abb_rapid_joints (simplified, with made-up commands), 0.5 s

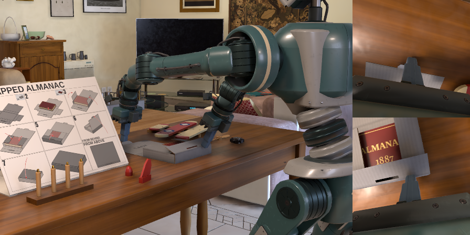R joints 90 -15 -112 99 -123 73 -76, 340 162 42, 44 16 -88, 34 -94 0, 0. L joints 82 32 -99 49 86 -67 40, 639 324 19, 17 6 -98, 35 -94 0, 0. Torso joints 366. Base. Camera -1149 1112 445, 86 -48 -18, -49 -87 0
T_ROB_R: MoveAbsJ [90.4,-14.5,-111.6,99.3,-122.7,73.2,-75.8], v10, fine, tool0;
T_ROB_R: g_MoveTo 0.0;
T_ROB_L: MoveAbsJ [81.5,32.2,-98.8,49.2,86.3,-66.9,40.0], v10, fine, tool0;
T_ROB_L: g_MoveTo 0.0;
Set_torso [366.0];
Set_base [0.0,0.0,0.0];

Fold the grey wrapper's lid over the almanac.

T_ROB_R: MoveAbsJ [89.5,-14.6,-112.3,97.9,-122.5,72.2,-76.6], v20, fine, tool0;
T_ROB_R: g_MoveTo 1.1;
T_ROB_L: MoveAbsJ [82.3,35.3,-99.2,56.3,85.4,-68.1,43.9], v60, fine, tool0;
T_ROB_L: g_MoveTo 0.3;
Set_base [-0.2,-0.1,0.0];
